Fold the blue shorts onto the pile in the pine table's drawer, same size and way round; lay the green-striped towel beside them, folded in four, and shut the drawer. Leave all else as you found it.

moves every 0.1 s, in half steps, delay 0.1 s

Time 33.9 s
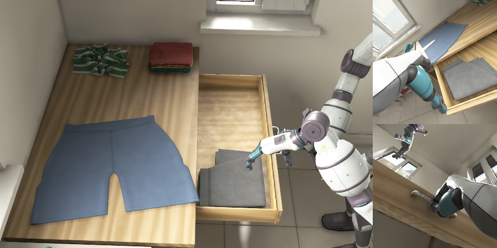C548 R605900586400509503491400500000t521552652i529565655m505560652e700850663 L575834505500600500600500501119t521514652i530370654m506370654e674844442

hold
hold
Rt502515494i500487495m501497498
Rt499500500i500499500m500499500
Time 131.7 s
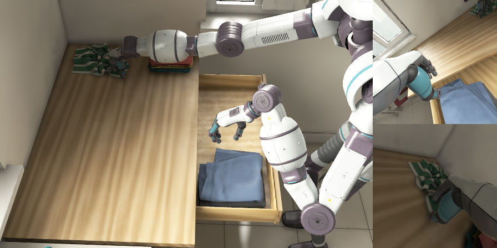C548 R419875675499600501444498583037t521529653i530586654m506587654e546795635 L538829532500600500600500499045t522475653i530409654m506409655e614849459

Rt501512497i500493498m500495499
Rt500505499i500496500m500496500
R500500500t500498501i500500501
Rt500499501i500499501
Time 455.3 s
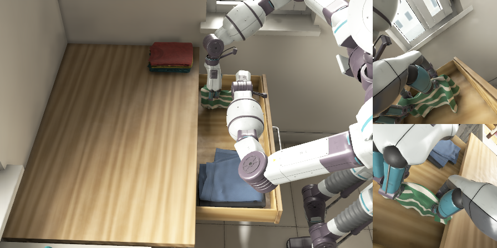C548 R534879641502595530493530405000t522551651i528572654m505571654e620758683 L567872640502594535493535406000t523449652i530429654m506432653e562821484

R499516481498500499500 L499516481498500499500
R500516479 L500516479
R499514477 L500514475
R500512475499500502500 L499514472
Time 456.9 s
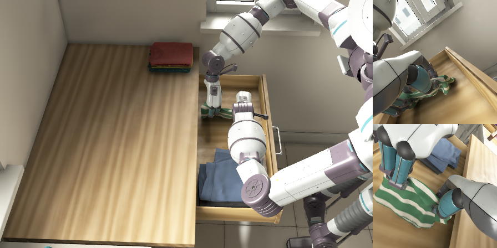C548 R534888623502596526493526404000t522551651i528572654m505571654e611764679 L566883617502595531493531405000t523449652i530429654m506432653e563825463

R501516478 L500520470e497498476
R501516478 L501520473
R498512478 L499520472497500501500
R499514477 L499522472
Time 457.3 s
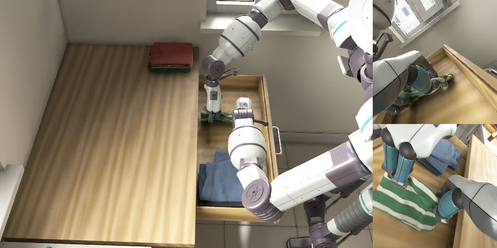C548 R534891618502597525493525404000t522551651i528572654m505571654e609766678 L566887611502595531493531405000t523449652i530429654m506432653e563825458

R498514478498500499500 L498520474
R500514479 L499520477
R498514483497500501500 L498520478498500499500
R501514482 L500520479
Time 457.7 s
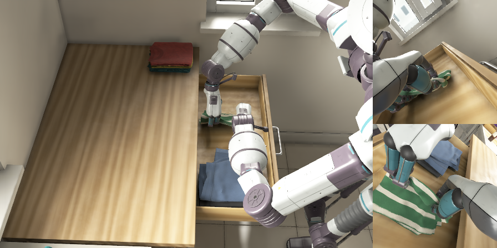C548 R534894614502597525493525403000t522551651i528572654m505571654e606768677 L566891606502595530493530405000t523449652i530429654m506432653e564826453

R500514484 L499518481
R500512484 L500518484
R499512486 L499518486
R500512488 L501516487497500501500
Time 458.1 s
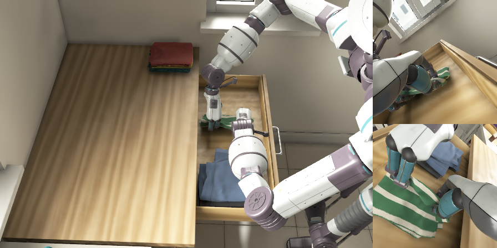C548 R534897610502597524493524403000t522551651i528572654m505571654e604770675 L566895602502596529493529405000t523449652i530429654m506432653e565826451

R500512491 L500516488
R500510491 L500512491
L499508493
hold
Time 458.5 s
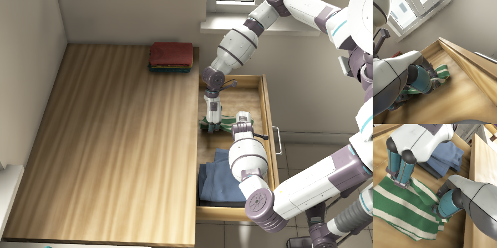C548 R534899608502597524493524403000t522551651i528572654m505571654e603772674 L566898600502596528493528404000t523449652i530429654m506432653e565826449

hold
hold
R500500500498500499500
hold
R501500498497500501500t502517493i502484494m501495497
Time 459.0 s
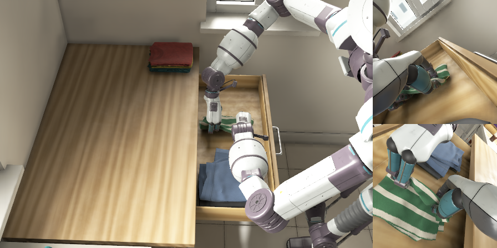C548 R534899608502597523493523403000t522551651i528572654m505571654e603772674 L566898600502596528493528404000t523449652i530429654m506432653e566826449

R499500497497500501500t500503499i502493498m500499499
R500500496495500502500t499490502i501504500m500505501
R498500495493500501500t498491502i500502500m500502501 L500502500
R500500496493500501500t498488502i500506500m500505501
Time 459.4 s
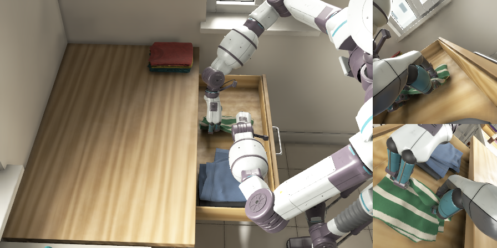C548 R534899607501598521493521402007t522546652i530573654m506574654e603772674 L566898600502596528493528404000t523449652i530429654m506432653e566826449

R499500493491500500500t500496500i500502500m500501500e500498500
R499500493490500501500t500496500i500504500m500504500 L501502498
R499500493490500501500t501500500i500501500m500501500
R501500494490500501500t500496500i500504500m500504500
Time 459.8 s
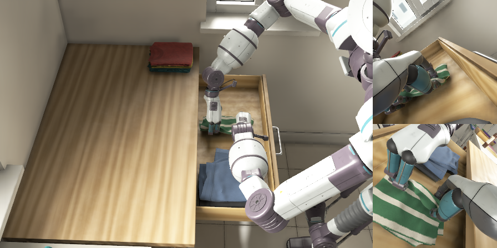C548 R534899606501599515493515401018t521539653i530577654m506577654e604772674 L566898599502596528493528404000t523449652i530429654m506432653e566826449

R501500494488500500500t500498500i500502500m500502500 L500500500
R498498495488500500500t500495500i500505500m500505500
R498498495490500501500t500498500i500502500m500502500 L498502499
R500498496490500501500t500496500i500504500m500504500
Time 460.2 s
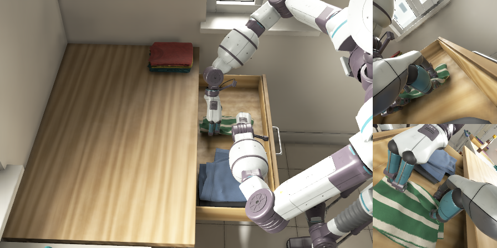C548 R534899604501600507493507400026t521535653i530581654m506581654e605774675 L566898599502596528493528404000t523449652i530429654m506432653e566826449

R498498495488500500500t500498500i500501500m500501500 L501502498
R498498495488500500500t500495500i500504500m500504500 L501502498
R501500494488500500500t500498500i500501500m500502500
R500498496490500501500t500496500i500504500m500504500 L498502499
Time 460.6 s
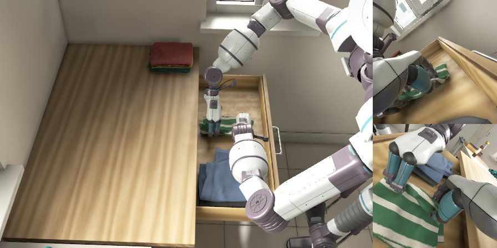C548 R533898603500600499493499400033t521531653i530585654m506585654e607775675 L566899599502596528493528404000t523449652i530429654m506432653e566826449

R501498494490500501500t500499500i500502500m500502500
R498496495490500501500t500496500i500505500m500504500
R501498494491500500500t501498500i500501500m500501500 L500500500
R498498495493500501500t501495500i500504500m500504500 L501502498
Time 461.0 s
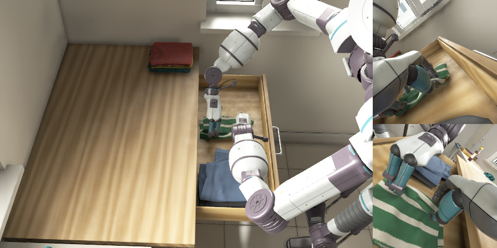C548 R534898601499600492493492401040t521528653i530589654m506588655e608777675 L566899599502596528493528404000t523449652i530429654m506432653e566826448

R498498495493500501500t500493500i500506500m500507500
R501498494493500501500t500490500i500510500m500510500
R501498494t500491500i500509500m500508500
Ri500505500
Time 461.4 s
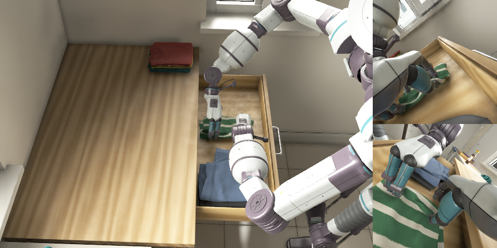C548 R533897600499599488493487401057t521519653i530597654m505597655e609778675 L566899599502596528493528404000t523449652i530429654m506432653e566826448

R499500497
hold
hold
hold
R500494500 L500502500498500499500t502476489i499519492m500506497
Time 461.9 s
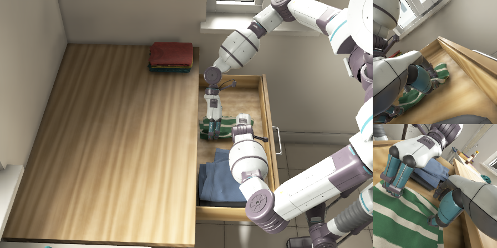C548 R533897599499599487493487401064t521516653i530600654m505600655e609778675 L566899599502596528493528404000t523449652i530429654m506432653e566826448

R500486500 L499502497496500500500t500488495i499511496m500502499
R500480500 L500500496493500501500t499505500i499499499m500494501
R501480503 L499500493492500502500t499507502i500499501m500496502
R501478503 L499500493490500501500t499511502i500494501m500493502
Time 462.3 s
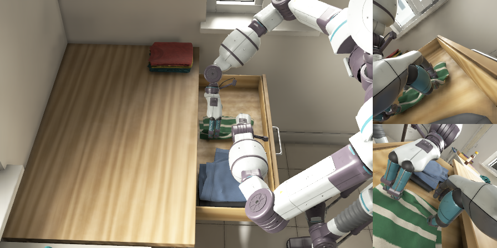C548 R533895599499599487493487401064t521516653i530600654m505600655e610777676 L566900598502597525493525403002t522451652i530429654m506429653e566826449

R502476501e503482506 L499500493488500500500t499508502i500496501m500497501
R502472501 L500498496488500500500t500507500i500495500m500495500
R503470504 L500500496488500500500t500500499i500500499m500500499
R504470505 L501500494488500500500t500502500i500498500m500497500
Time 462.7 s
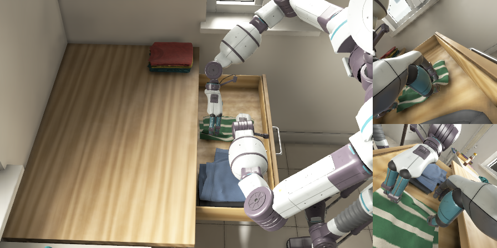C548 R534889600499599487493487401064t521516653i530600654m505600655e611774677 L566899596501598518493518402018t521461653i530423655m506424655e565825450

R503468506 L499500493487500502500t500501500i500499500m500499500
R502466505 L498498495487500502500t500504500i500495500m500495500
R503466506500502500500 L500498496487500499500t500501500i500498500m500499500
R505466507503506499500 L500498496488500500500t500504500i500496500m500496500
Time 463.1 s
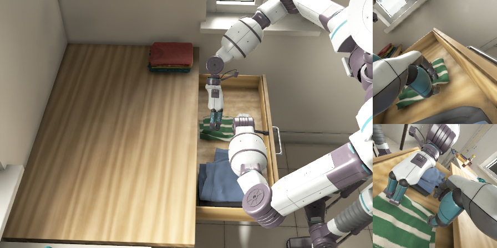C548 R534883601499599488493487401064t521516653i530600654m505600655e614771679 L566899595500600509493509401022t521463653i530421655m506420654e563824452

R507468508505510498500 L500498496488500500500t500502500i500499500m500499500
R507466508506510497500 L501498494488500500500t500505500i500496500m500495500
R508466511506512497500 L501498494490500501500t500507500i500493500m500493500
R507468513507512499500 L499498493493500501500t500510500i500490500m500490500
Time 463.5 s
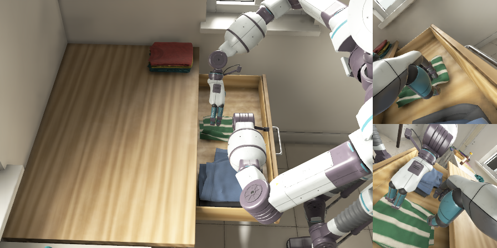C548 R536876603499600491487491401064t521516653i530600654m505600655e618766681 L566899593500600501493501400030t521467653i530417655m506417654e561822455

R509470512507512499500 L498496495493500501500i500492500
R508470511507510499500 L499488497
R508470514506512497500 L501478498498498499500
R508474514506510497500 L499470497500496500500
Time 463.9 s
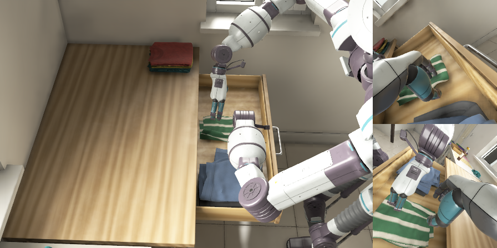C548 R537870606499600497479497402064t521516653i530600654m505600655e623762683 L566898592500600497493497400047t521476653i530408655m506408654e560821456

R510476515505510498500 L499464497502496501500e490488490
R508478514507510499500 L499460497502496501500
R508480514505510498500 L497454496500494500500
R508482514505508498500 L498452495500494500500
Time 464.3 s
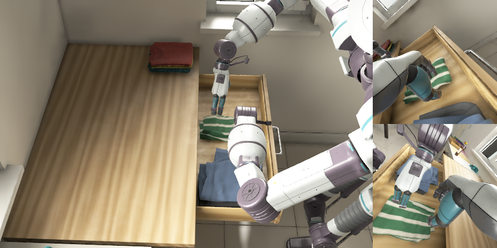C548 R539865609501600501471502404064t521516653i530600654m505600655e627758685 L566890591499600498496498400048t521476653i530408655m506408654e558819454

R508484514504506500500 L496448495501494498500
R508486511504506500500 L495448493501494498500
R504488509503506499500 L494448490500494500500
L495450488500494500500
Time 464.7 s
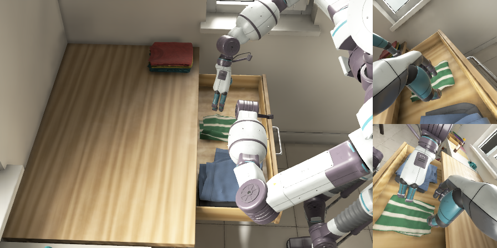C548 R541862611501600504467504406064t521516653i530600654m505600655e631756686 L565880590500600499501499400048t521476653i530408655m506408654e557817451

R501498503 L496450486502494501500e489480483
L493452487502494501500
L492454486500494500500
L494460485
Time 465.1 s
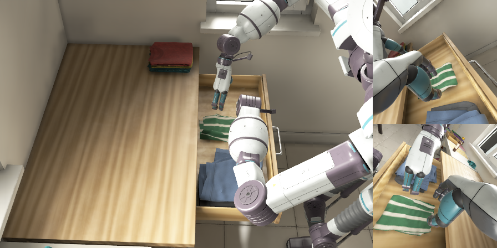C548 R541861612502600504466505406064t521516653i530600654m505600655e632755686 L564870588499600500505500400048t521476653i530408655m506408654e555813448

L494464485501496498500
L495470488500496500500
L494476490500496500500
L497484496
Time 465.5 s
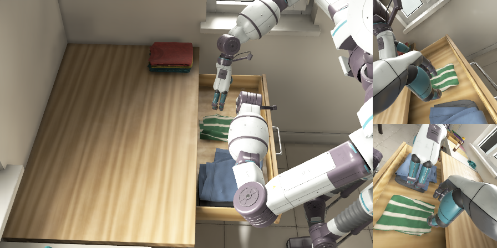C548 R541862612502600504466505406064t521516653i530600654m505600655e632755686 L563863585500600500508500400048t521476653i530408655m506408654e554811445

hold
hold
hold
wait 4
Re503510499
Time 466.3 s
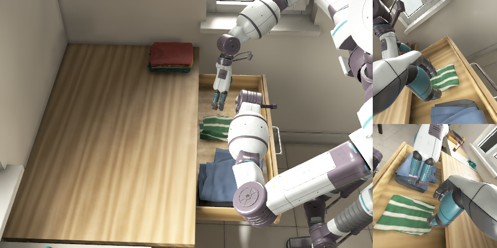C548 R541862612502600504466505406064t521516653i530600654m505600655e632755686 L562862584500600500509500400048t521476653i530408655m506408654e553810444

hold
Re507514499
hold
Re507514499
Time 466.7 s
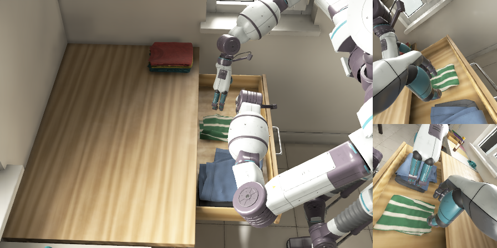C548 R541861612501600504466505406064t521516653i530600654m505600655e633757686 L562862585500600500509500400048t521476653i530408655m506408654e553810444

hold
hold
Re505512498
hold
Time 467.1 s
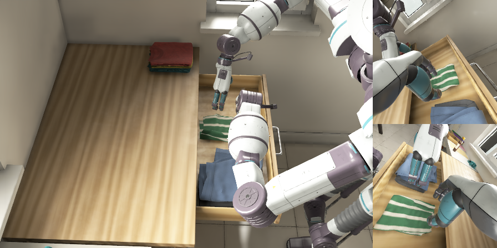C548 R541862612502600504466505406064t521516653i530600654m505600655e634759686 L562862585500600500509500400048t521476653i530408655m506408654e553810444

Re505516498
R500500500
Re505514498
hold
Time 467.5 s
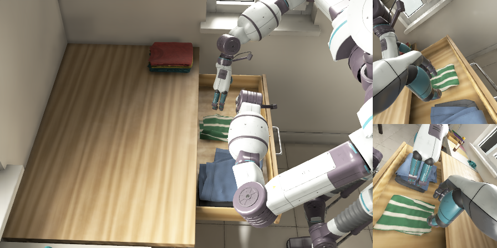C548 R541862612502600504466505406064t521516653i530600654m505600655e635761686 L562862584500600500509500400048t521476653i530408655m506408654e553810444

Re506520497
hold
Re508518498
R498498499502500501500
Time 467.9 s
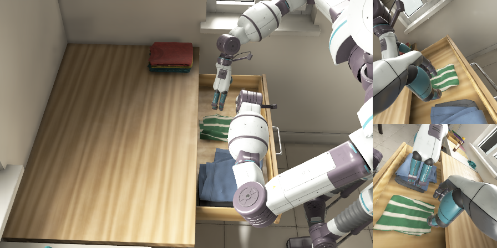C548 R541862612502600504466505406064t521516653i530600654m505600655e636764686 L562862584500600500509500400048t521476653i530408655m506408654e553810444

Re508518498
Re508520498
Re509524496
Re509524496
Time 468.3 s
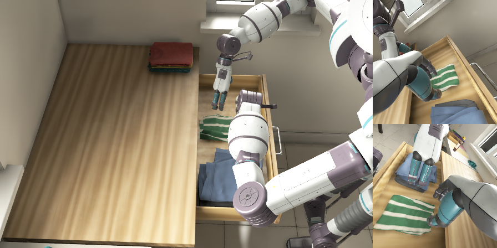C548 R541861612502600505466505406064t521516653i530600654m505600655e638767685 L562862584500600500509500400048t521476653i530408655m506408654e553810444

hold
Re509524496
Re510528494
Re516536493
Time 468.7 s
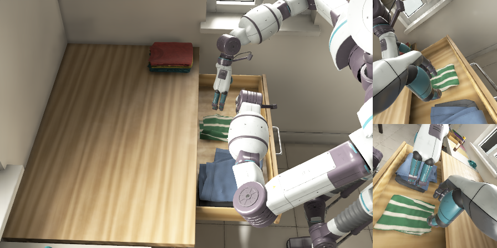C548 R541861612501600505466505406064t521516653i530600654m505600655e640771685 L562862585500600500509500400048t521476653i530408655m506408654e553810444

R499500502500500500500e516534493
Re512538491
Re513538489
Re514544487
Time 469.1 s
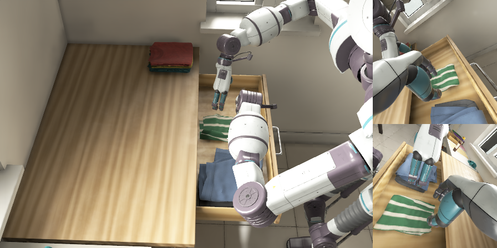C548 R541861612502600505466505406064t521516653i530600654m505600655e643778683 L562862584500600500509500400048t521476653i530408655m506408654e553810444

Re518548485
R501502498e515554481
Re516552479
Rt500502500m500499500e515556476 Li500501500
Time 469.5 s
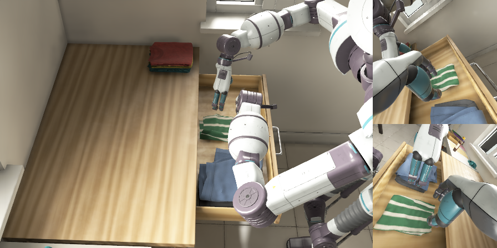C548 R541861612502600505466505406064t521516653i530600654m505600655e646787680 L562862584500600500509500400048t521476653i530408655m506408654e553810444

R506502501499502502500t500506500i500496500m500496500e522538485 L500500496500498500500t501503500i500497500m500497500
R516502504498506504500t500506500i500495500m500495500e530508499 L500496488t501507500i500493500m500493500
R524500506497510505500t500505500i500495500m500495500 L498490483500496500500t500510500i500490500m500490500
R531498506496512507500t500504500i500495500m500495500 L499488481500494500500t500511500i500490500m500489500
